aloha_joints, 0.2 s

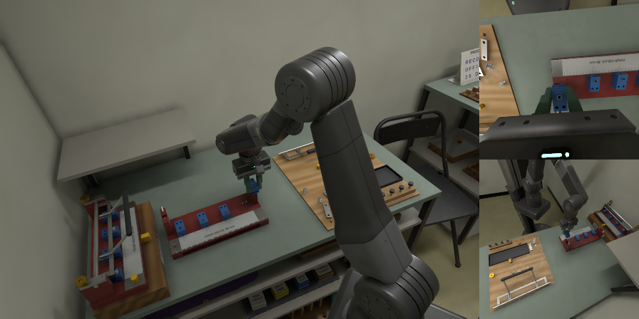R joints 16 38 87 0 56 20, 514 -203 148, -1 0 -100, 59 81 -1, 27. Torso joints 485. Base. Camera 107 386 851, 47 -62 -63, -84 -54 -10
[0.287, 0.657, 1.514, -0.005, 0.974, 0.343, 0.25, 0.485, 0.000, 0.000, 0.000]

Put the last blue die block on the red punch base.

[0.255, 0.754, 1.490, -0.001, 0.895, 0.373, 0.00, 0.485, 0.000, 0.000, 0.000]
